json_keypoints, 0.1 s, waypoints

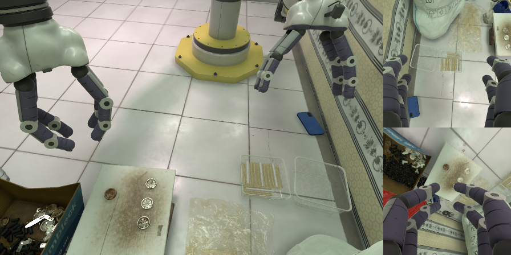R 1052 -366 403, 20 13 -97, -55 84 0, 35, tips 29 -30 234, 29 30 234, -29 30 234, -29 -31 234. L 826 198 405, 52 0 -85, 0 -100 0, 202, tips 29 117 235, 29 -117 234, -29 -117 234, -29 117 234. Camera 1375 -85 806, -67 -4 -74, -8 100 2
{"right": {"points": [1027.6, -381.2, 519.5, 1067.0, -388.9, 403.1, 1036.8, -342.8, 402.9], "thumb": [29.5, -30.5, 234.3], "index": [29.5, 30.2, 234.3], "middle": [-29.5, 30.2, 234.3], "ring": [-29.5, -30.8, 234.4]}, "left": {"points": [763.1, 198.3, 507.6, 825.7, 87.3, 405.3, 826.2, 309.0, 405.4], "thumb": [29.5, 116.8, 234.5], "index": [29.5, -116.9, 234.5], "middle": [-29.5, -116.9, 234.5], "ring": [-29.5, 116.9, 234.5]}}

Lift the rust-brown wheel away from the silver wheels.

{"right": {"points": [1027.9, -381.8, 509.5, 1066.8, -388.9, 392.9, 1036.9, -342.8, 393.1], "thumb": [29.5, -31.3, 234.0], "index": [29.5, 30.6, 234.4], "middle": [-29.5, 30.6, 234.4], "ring": [-29.5, -30.4, 234.4]}, "left": {"points": [763.1, 197.8, 497.6, 826.3, 87.3, 395.1, 825.5, 309.0, 395.6]}}
